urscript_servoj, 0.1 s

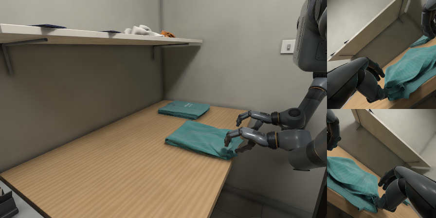R joints -24 38 -63 100 -97 -63 123, 288 -93 869, 64 -1 -77, 77 -3 64, 32, tips 17 22 123, 26 71 124, 6 71 124, -15 70 121. L joints -6 49 -82 102 -83 -75 125, 295 115 866, 63 -1 -77, -77 2 -63, 31, tips 17 -23 124, 26 -71 124, 6 -71 125, -15 -71 121. Torso joints 799. Base. Camera 192 833 1251, 49 -81 -31, -86 -51 -3
servoj([-0.4153, 0.6716, -1.0957, 1.7476, -1.6946, -1.1053, 2.1464]) # right
rq_move(170) # right
set_thumb([0.017, 0.022, 0.123]) # right
set_index([0.026, 0.071, 0.124]) # right
set_middle([0.006, 0.071, 0.124]) # right
set_ring([-0.015, 0.070, 0.121]) # right
servoj([-0.0985, 0.8611, -1.4272, 1.7850, -1.4521, -1.3021, 2.1852]) # left
rq_move(171) # left
set_thumb([0.017, -0.023, 0.124]) # left
set_index([0.026, -0.071, 0.124]) # left
set_middle([0.006, -0.071, 0.125]) # left
set_ring([-0.015, -0.071, 0.121]) # left
set_torso([0.799])
set_base([0.000, 0.000, 0.0000])

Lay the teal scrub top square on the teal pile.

servoj([-0.4374, 0.6984, -1.0736, 1.8400, -1.6308, -1.0674, 2.0625]) # right
servoj([-0.0870, 0.8996, -1.4242, 1.8743, -1.3889, -1.2843, 2.1238]) # left
rq_move(172) # left
set_thumb([0.017, -0.022, 0.123]) # left
set_torso([0.798])
set_base([0.000, 0.000, -0.0002])
